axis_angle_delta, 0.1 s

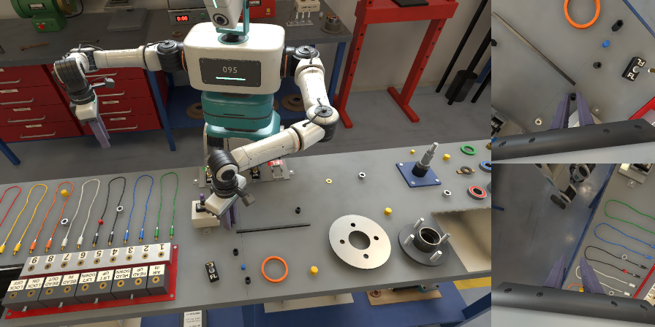R 359 -403 142, 0 0 -100, 88 48 0, 34. L 542 58 19, 0 0 -100, 91 -42 0, 17. Base. Camera 1007 204 797, -67 -13 -73, -16 99 -3

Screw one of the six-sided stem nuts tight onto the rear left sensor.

left position: 0.0 0.0 0.0; gripper: 0.0
base: 0.0 0.0 0.0
